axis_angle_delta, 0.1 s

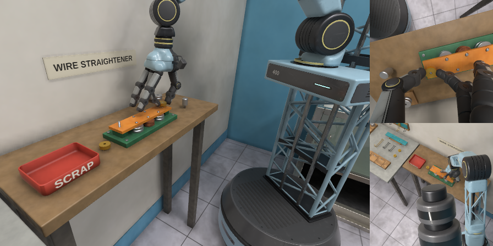R 635 -77 70, 3 1 -100, 92 39 3, 22, tips 0 -25 175, 30 106 171, 0 21 178, -30 99 175. Camera 785 585 307, -31 -85 -43, -95 32 4

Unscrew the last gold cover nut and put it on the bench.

position: 0.0 0.0 0.0; rotation: 0.00 0.00 1.00 26.0; gripper: 0.7; thumb: 0.0 0.9 -0.3; index: 0.0 0.0 0.0; middle: 0.0 -1.4 -0.5; ring: 0.0 0.0 0.0
